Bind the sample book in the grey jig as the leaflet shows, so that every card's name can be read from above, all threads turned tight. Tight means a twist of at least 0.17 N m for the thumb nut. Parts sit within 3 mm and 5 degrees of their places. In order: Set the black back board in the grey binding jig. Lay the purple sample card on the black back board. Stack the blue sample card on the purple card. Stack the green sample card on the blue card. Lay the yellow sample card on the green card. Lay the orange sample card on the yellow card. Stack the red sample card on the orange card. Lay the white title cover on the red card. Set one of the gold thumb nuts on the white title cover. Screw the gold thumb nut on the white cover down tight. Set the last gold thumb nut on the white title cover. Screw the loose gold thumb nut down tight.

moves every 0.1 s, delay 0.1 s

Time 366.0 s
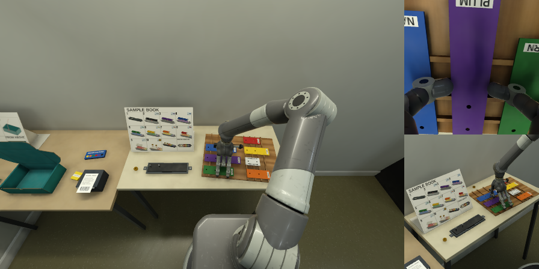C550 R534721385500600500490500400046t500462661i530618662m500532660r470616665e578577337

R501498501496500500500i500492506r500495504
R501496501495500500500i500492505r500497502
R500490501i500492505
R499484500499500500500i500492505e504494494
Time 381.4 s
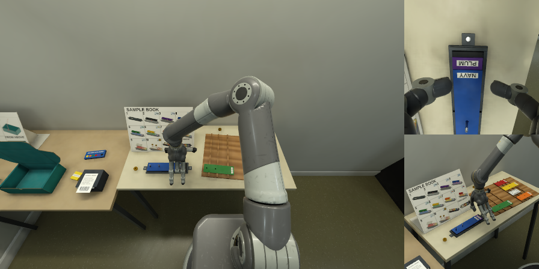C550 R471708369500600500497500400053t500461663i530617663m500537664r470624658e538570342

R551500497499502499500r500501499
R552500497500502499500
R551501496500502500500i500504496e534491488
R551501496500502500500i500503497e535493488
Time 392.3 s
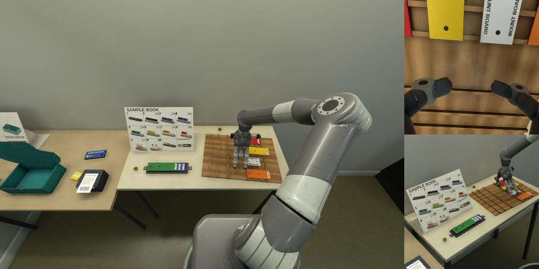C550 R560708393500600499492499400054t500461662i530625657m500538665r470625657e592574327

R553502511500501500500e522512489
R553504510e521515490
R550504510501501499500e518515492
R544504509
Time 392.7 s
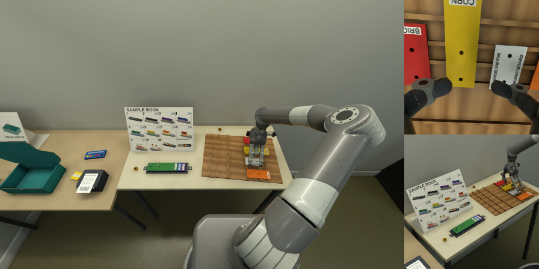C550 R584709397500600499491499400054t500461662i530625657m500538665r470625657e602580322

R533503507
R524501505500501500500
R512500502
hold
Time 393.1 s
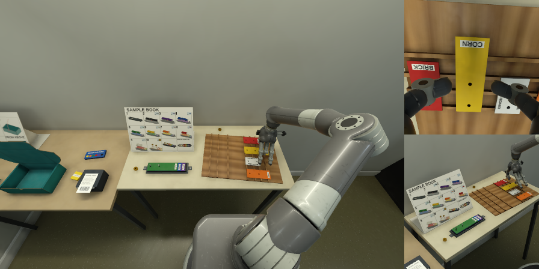C550 R597710400499600499490499401054t500461662i530625657m500538665r470625657e607586320

R500500500
hold
hold
hold
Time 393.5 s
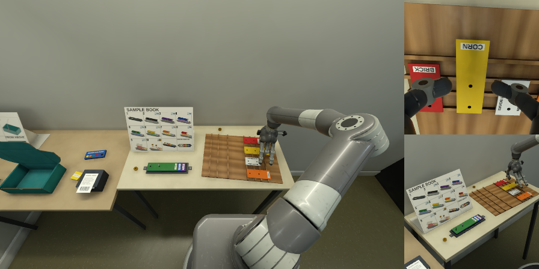C550 R598710400500600499490499401054t500461662i530625657m500538665r470625657e608586319

R499509500
R500518500
R500520500
R500517500
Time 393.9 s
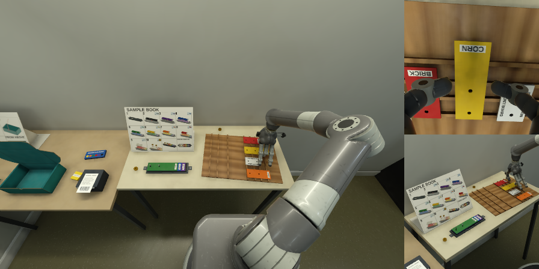C550 R598715400500600499490499401054t500461662i530625657m500538665r470625657e608588321

R500513500
R500510500
R500505500
hold
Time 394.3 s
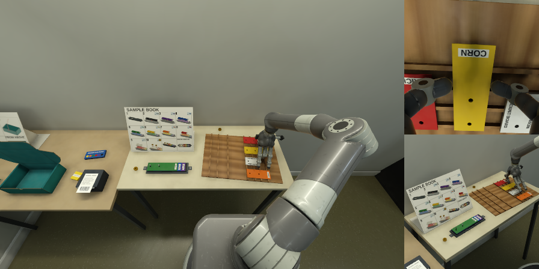C550 R598721400500600499490499401054t500461662i530625657m500538665r470625657e608592322

hold
hold
Rt500502497m500496495
Rt500505496m500495495
Rm500496496
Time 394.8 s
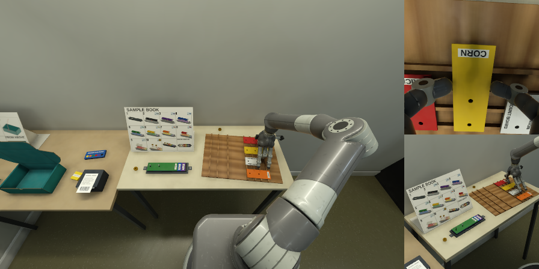C550 R598721400500600499490499401050t500462661i530625657m500535662r470625657e608592322

Rm500496499
Rm500495500
Rt500498502m500498499
Rt500501500i500498502m500495498r500498502
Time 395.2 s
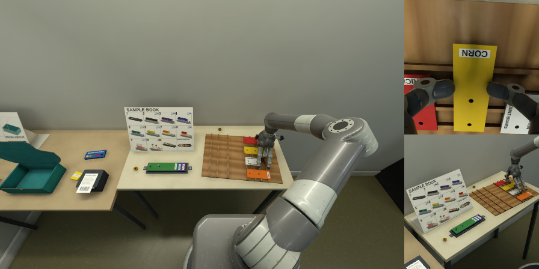C550 R598721400500600499490499401041t500465658i530625657m500530660r470625657e608592322

Rt500503500i500500499m500495500r500500499
Rm500496501
Rt500506500i500501499m500496501
Rt500506500m500496501
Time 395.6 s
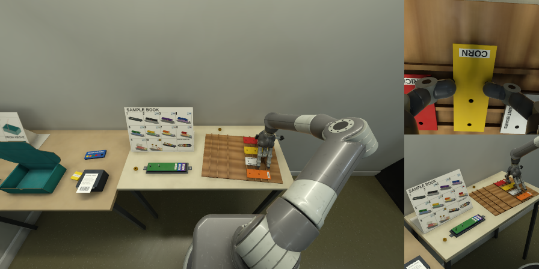C550 R598721400500600499490499401035t500467658i530621660m500525660r470621661e608592322

Rm500495500
Rt500504500m500495500
Rt500504500m500495500
Rt500504499m500495500
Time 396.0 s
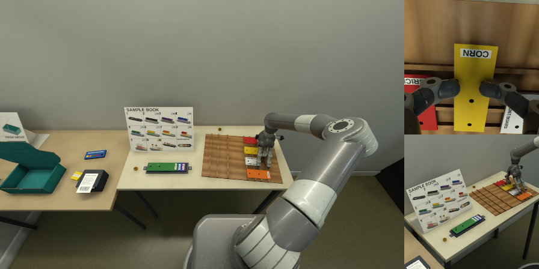C550 R598721400500600499490499401024t500473659i530622659m500520660r470620661e608592322

Rt500505499m500495500
Rt500505500m500495500
Rt500504500m500495500
Rt500505500m500495500
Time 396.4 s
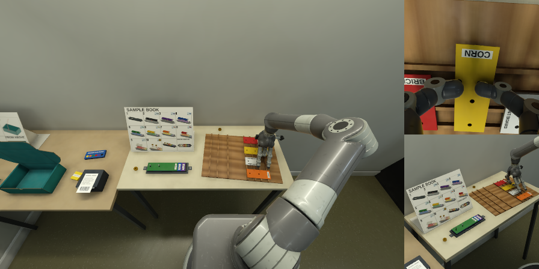C550 R598721400500600499490499401013t500478658i530622659m500514660r470620661e608592322

Rt500505500m500495500
Rt500505500m500495500
Rt500505500
Rt500505500
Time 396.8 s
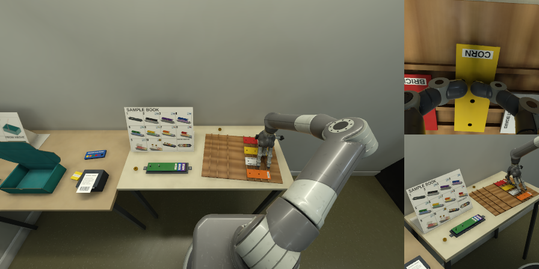C550 R598721400500600499490499401002t500483659i530622659m500508660r470620661e608592322

R500500500498500500500t500505499
R500498500496500500500t500505499
R499496501496500500500t500502499
R499493501496500500500t500502498i500501499m500496498r500503497
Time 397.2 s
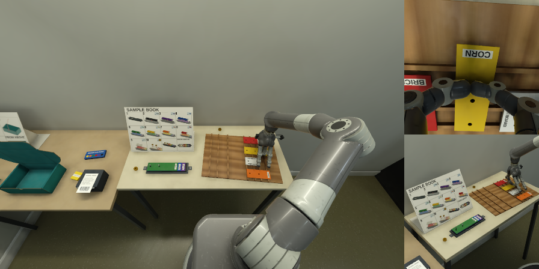C550 R598720400500600496490496401000t500487659i530622659m500507661r470620661e607593323

R500487500497500500500i500498502r500501499
R499481500i500497503r500499500
R491475498i500497503
R480474496i500497502r500501499
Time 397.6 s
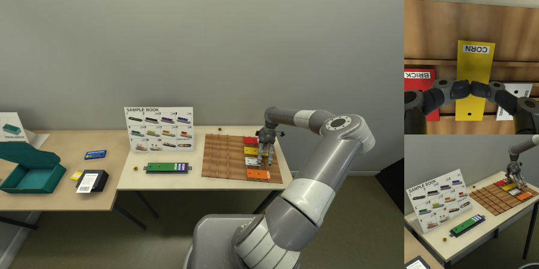C550 R597713400500600493490493401000t500487658i530620662m500507660r470615665e606591324

R466483493r500503498
R454494491500499501500e488486504
R448500490t500501499i500503498m500498498e486489507
R449500490500499500500i500504497e483489509
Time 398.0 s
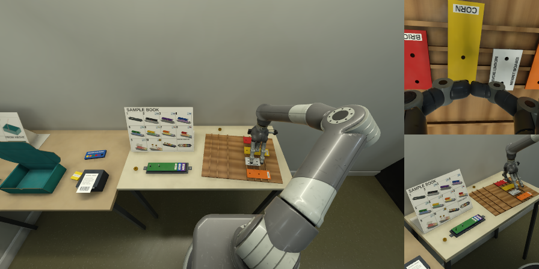C550 R580708397499600493491493401000t500487658i530612667m500507660r470616665e602582323

R448500490500499500500e480489510
R449500490500499500500e479490510
R449500490500499500500e479491510
R449499490501499500500m500498499
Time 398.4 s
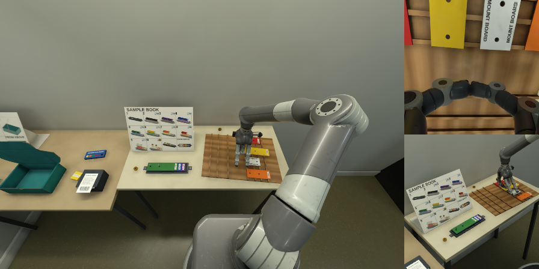C550 R558708393500600494492494401000t500487658i530614666m500507660r470616664e593577328

R448500490
R448500490501499501500
R449500490501498501500
R449500489e474497512
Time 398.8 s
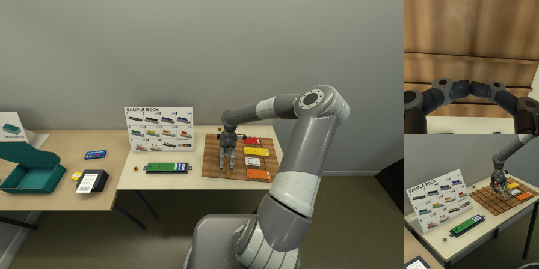C550 R535708388500600495493495400000t500487658i530614666m500507660r470617664e582573333

R448499490501499500500t500501499e472499512
R448500490501499500500
R449500490
R449499490501499500500
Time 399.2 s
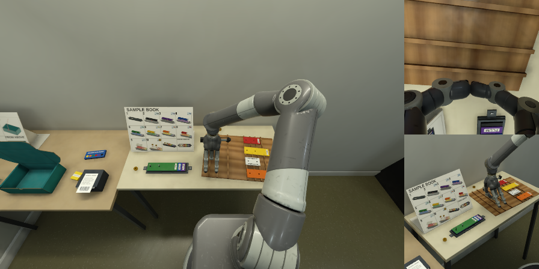C550 R512708384500600496495496400000t500487657i530614666m500507660r470617664e569572338

R449499490501498500500
R449500490
R449500490501499501500
R449500489501499501500e468506507
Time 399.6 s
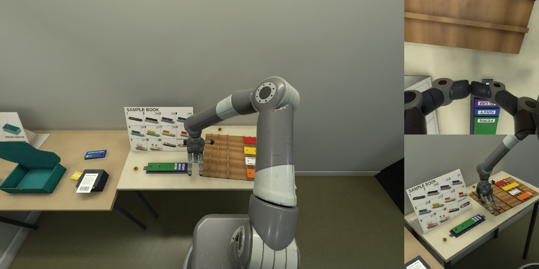C550 R490708380501600497497497400000t500487657i530614666m500507660r470617664e553572342

R449500490
R449501490501499500500
R448503490
R449504490501499500500
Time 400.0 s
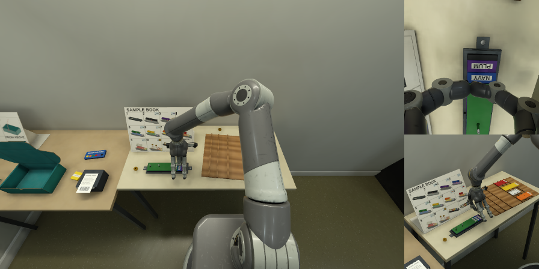C550 R467708375501600499498499400000t500487657i530614666m500507660r470617664e537575345

R454505491
R460504492500499501500
R469502493e481511501
R478501495
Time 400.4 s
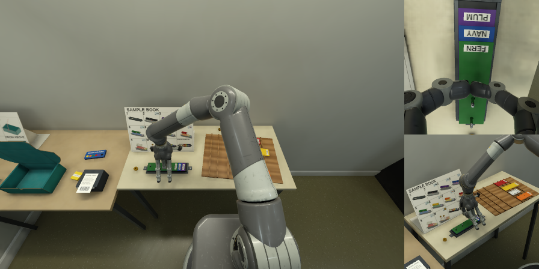C550 R447710372501600499499499400000t500487657i530614666m500507660r470617664e522580346

R488500498
hold
hold
hold
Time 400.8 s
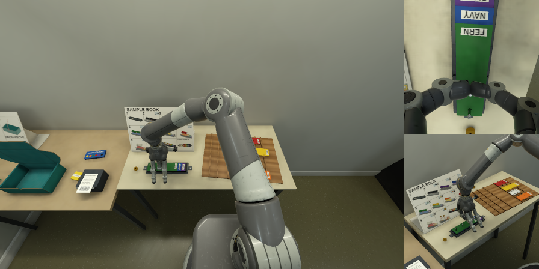C550 R443710371500600499499499400000t500487657i530614666m500507660r470617664e518582346

R507496501t500500499m500499499
R515493502t500494502i500505496m500506502r500502498
R528494505t500482504i500508493m500521504r500505496
R538498508t500475505i500509492m500530505r500509492
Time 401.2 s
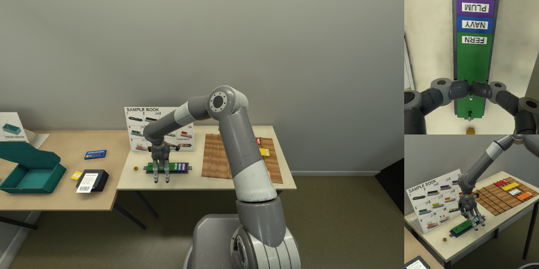C550 R448708372500600499500499400003t500484658i530616664m500510660r470616664e521580345

R547500510500501500500t500479503i500508493
R551500510i500508493r500505496
R553499510500501500500i500505496r500504496e539492498
R553499510t500498501r500502498e539493497
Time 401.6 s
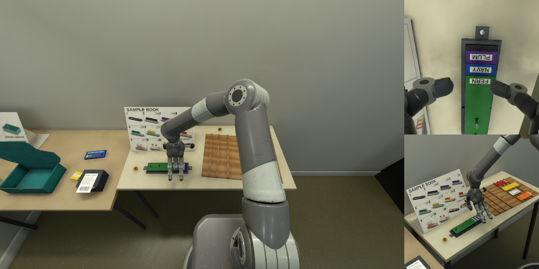C550 R468708376500600500499500400052t500462662i530624657m500537665r470623658e534575345

R553500510t500500501e537494495
R553500510500501500500e536495494
R553500510500502499500e535496493
R553500510e534497492
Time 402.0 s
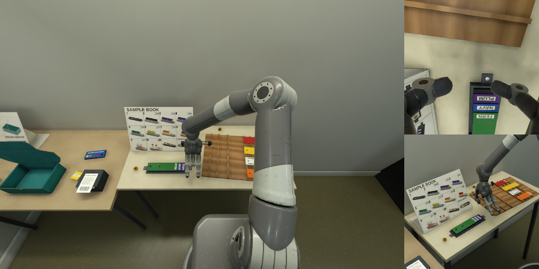C550 R492708380500600500497500400053t500461663i530625657m500537665r470625657e551572342

R552500511499501500500t500499500
R552500510
R553500510500502500500
R552500510
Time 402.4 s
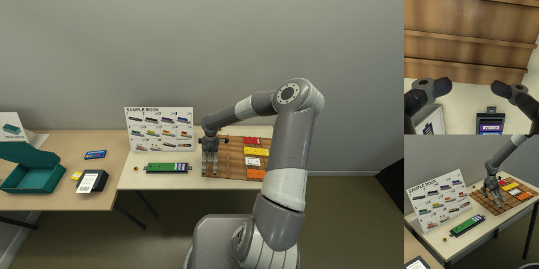C550 R515708384500600499496499400054t500460663i530625657m500538665r470625657e567571338

R552500511500501499500
R553500511500501499500
R553500510e531505487
R553500509500501500500e531507486
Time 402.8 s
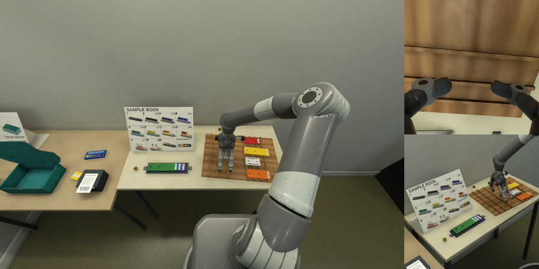C550 R538708389500600499494499400054t500460663i530625657m500538665r470625657e580571332

R553500510500502500500e528507486
R552500510e525508487
R552500511e524510488
R553501511500501499500
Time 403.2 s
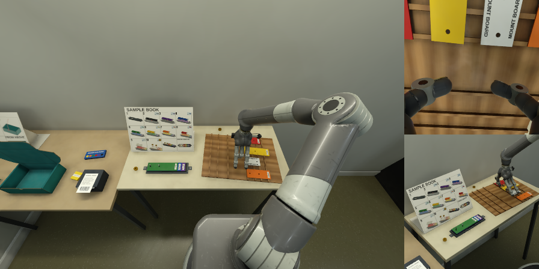C550 R561708393500600499492499400054t500460663i530625657m500538665r470625657e593574326

R553503510
R551505510501501500500
R547504509501501500500
R542504508
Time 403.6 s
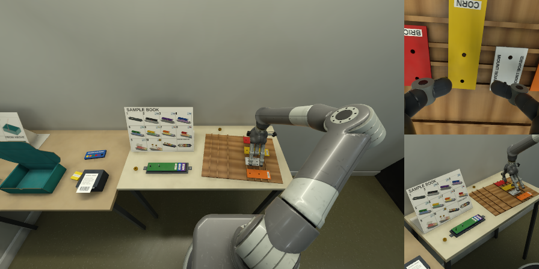C550 R584709398500600499491499400054t500460663i530625657m500538665r470625657e602580322

R533503506
R523501505
R512500502500501499500
hold
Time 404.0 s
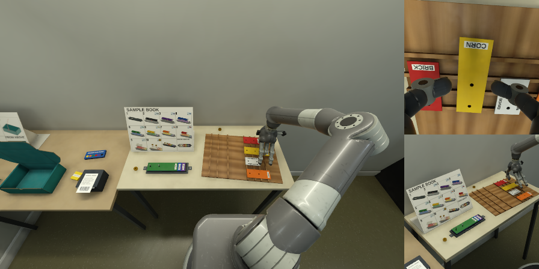C550 R597710400500600499491499400054t500460663i530625657m500538665r470625657e607585320

hold
hold
R499509498500502500500
R499518497500504500500e503510502
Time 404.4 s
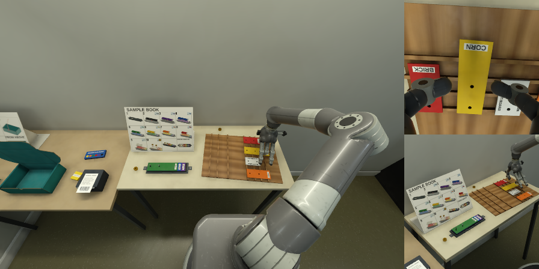C550 R597711400500600499490499401054t500460663i530625657m500538665r470625657e607585320

R499520497
R500517499
R500513500
R500509500
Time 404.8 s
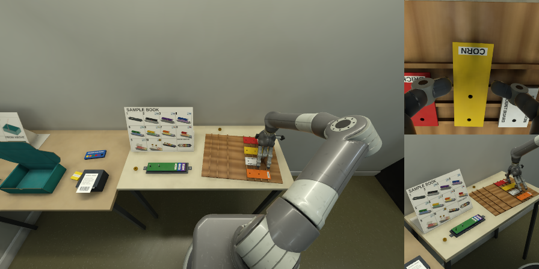C550 R597719399500600499486499401054t500460663i530625657m500538665r470625657e608590322

R500505500
hold
hold
Rt500503496m500496495
Rt500505495m500495495
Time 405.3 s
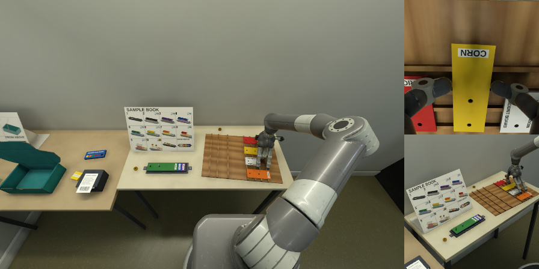C550 R597721399500600499486499401054t500460663i530625657m500537665r470625657e608591322

Rm500495497
Rm500496499
Rm500495500
Rt500498504i500499501m500497499r500499501
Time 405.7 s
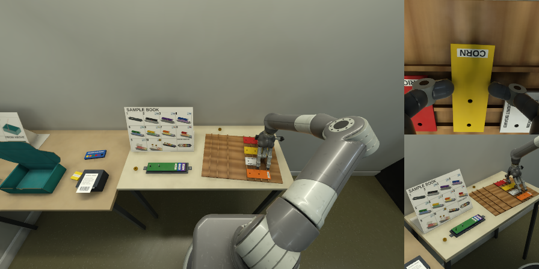C550 R597721399500600499486499401046t500464658i530625657m500533661r470625657e608591322

Rt500501503i500496504m500494498r500495504
Rt500505501i500493506m500492496r500493506
Ri500492507m500493497r500492506
Rt500507496i500490508m500492497r500492506
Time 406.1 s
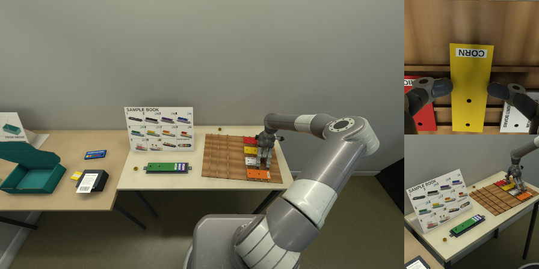C550 R597721399500600499486499401046t500462661i530619662m500531660r470619661e608591322

R500500500499500500500i500493505r500492506
R499500500497500501500i500494504r500492505
R499499501497500501500t500506497i500495503r500492505
R500497501497500500500i500495503r500492505
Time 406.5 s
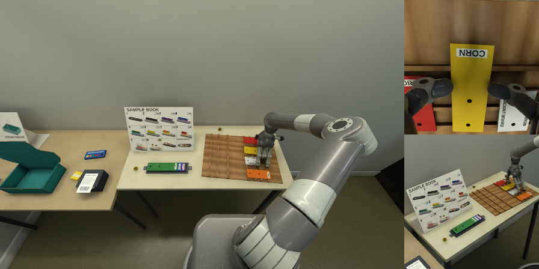C550 R597720399499600496486496401046t500463660i530610669m500532660r470610668e607592323

R500492501496500500500i500494504r500492505
R500486500i500494504r500492505
R500483500r500492504
R500488499i500499500
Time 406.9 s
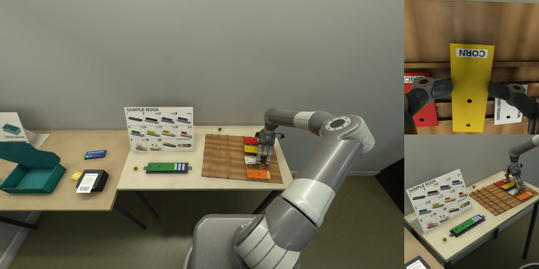C550 R597716399499600493487493401046t500463660i530604673m500532660r470601674e606591324

R500496500
Ri500500499r500497501
Ri500497502
R499498499i500495503m500492498
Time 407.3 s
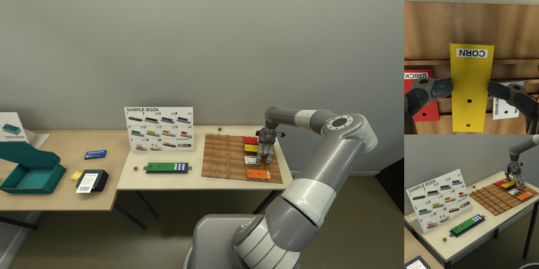C550 R597714399499600493486493401046t500463660i530602673m500532660r470596676e606589323

R491487498
R481477496i500499500
R466482493500499500500
R454494491i500499500m500491497
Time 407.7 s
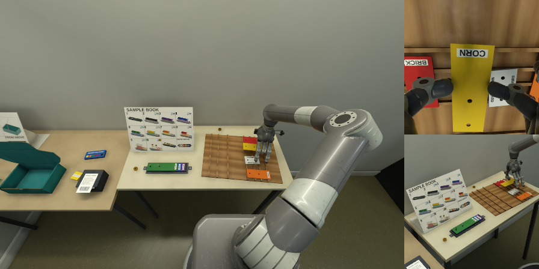C550 R591708398499600493487493401046t500463660i530598675m500532661r470595676e604585322

R448500491500499500500
R448500491i500497501e484490508
R449499490500499500500
R449500490500498501500
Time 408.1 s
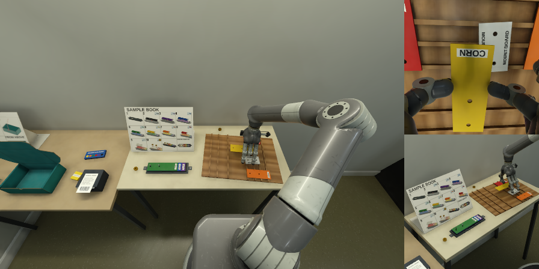C550 R569707394500600493488493401046t500463660i530596676m500532661r470595676e597578325

R449500490
R448500490501499500500
R448500490501498500500
R448500490
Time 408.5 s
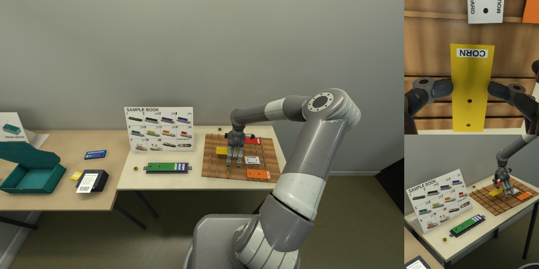C550 R546707390500600495490495401046t500463660i530595676m500532661r470595676e587574330

R449500490501499500500e476497512
R449500490501498500500e475498511
R449500490501498501500
R448499491501498501500
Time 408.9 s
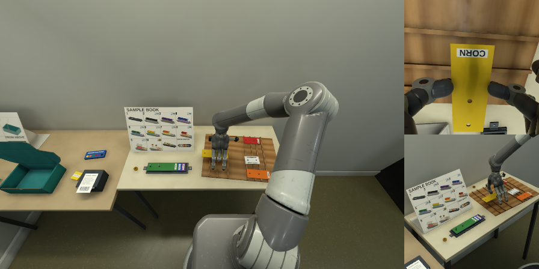C550 R523708386500600496493496400046t500463660i530595676m500532661r470595676e575572336

R449499491
R449500490501499500500
R449500490501498500500
R449500490e468504509
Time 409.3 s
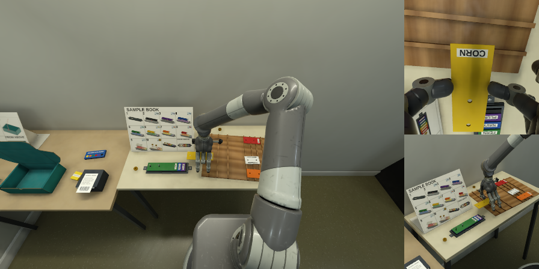C550 R501707381500600497495497400046t500463660i530595676m500532661r470595676e560571340

R449500490501499501500e468505508
R449500490501498501500e466505507
R449500490e464507506
R449501490501499500500e463509505
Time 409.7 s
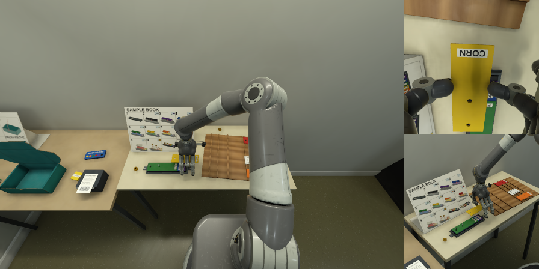C550 R478708377500600498497498400046t500463660i530595676m500532661r470595676e545573344

R449503490501499500500
R450504490
R454504491501499501500
R460504492
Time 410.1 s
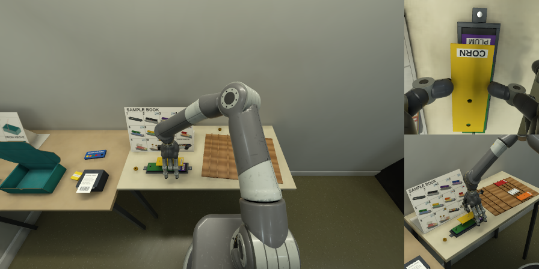C550 R456709373500600499498499400046t500463660i530595676m500532661r470595676e529577346

R469502494500499500500
R478501496500499500500
R488500498
hold
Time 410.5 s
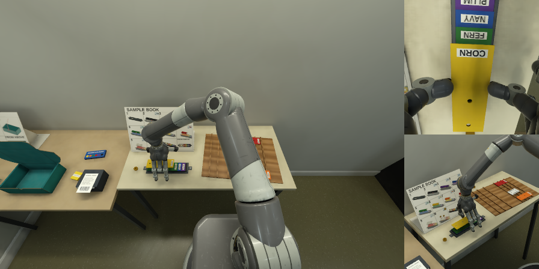C550 R443710371501600499500499400046t500463660i530595676m500532661r470595676e518581345

hold
hold
R500503500499500500500
R500505500498500500500
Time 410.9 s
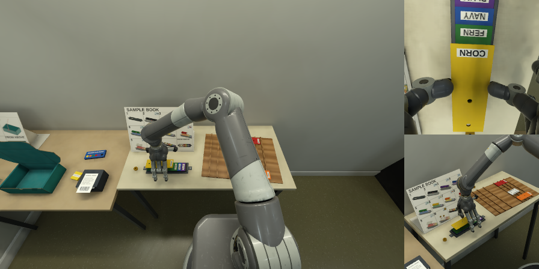C550 R443710371500600499500499400046t500463660i530595676m500532661r470595676e517581345

R501506500498500500500
R501506501
R500508500
R500511500
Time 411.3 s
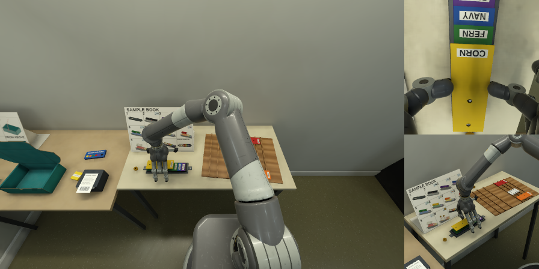C550 R443713371500600497500497400046t500463660i530595676m500532661r470595676e517584347

R500512500
R500510500
R500506500
hold
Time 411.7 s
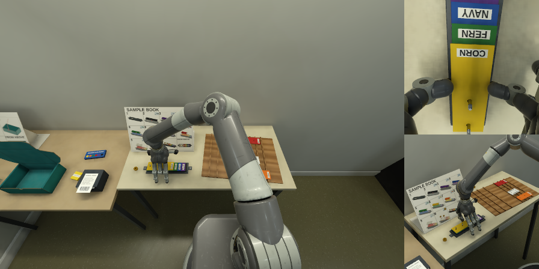C550 R443718371500600497500497400046t500463660i530595676m500532661r470595676e516587347

R501500500
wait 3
Rt500503499m500496499
Rt500501500m500499500
Rt500498503m500502500
Rt500497504m500503500
Rt500497504m500504501
hold
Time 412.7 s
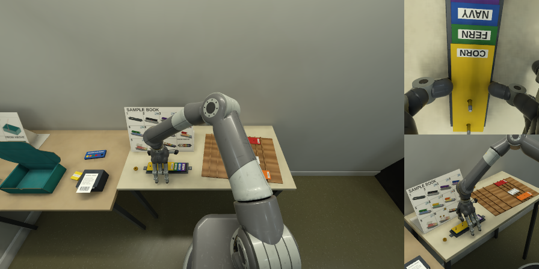C550 R443718371500600497500497400049t500461662i530595676m500534661r470595676e516587347

Rt500500502
Rt500500501
R500495500
R500486500
